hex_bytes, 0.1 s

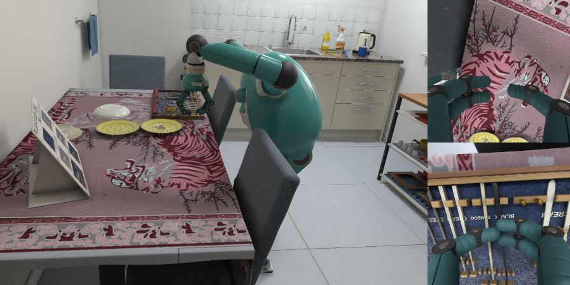R -141 647 2363, 0 100 1, 13 1 -99, 0, tips 0 -7 128, 12 5 129, -12 5 129. L -44 401 1210, 0 100 0, -91 0 -41, 21, tips 0 20 130, 12 -18 130, -12 -18 130. Base. Camera 690, 2 38 92, 100 -6 0

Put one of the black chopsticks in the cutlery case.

7948098368667FD7BAF328007DA800800833802800833802800800800800800800D43800800800800800800800800800800800800
